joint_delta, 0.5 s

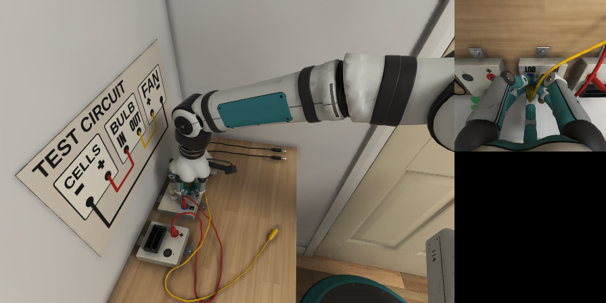R joints -2 41 75 4 54 -52, 740 37 912, 16 6 -99, 61 78 14, 5, tips 0 -11 144, 9 -2 143, 5 8 143, -6 10 143, -11 -4 144. Torso joints 602. Camera 464 326 1452, 33 -61 -72, -88 -47 -1

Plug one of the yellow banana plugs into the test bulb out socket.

R500512502501487499513t500522484i471509474m482475475r517475476l530511474
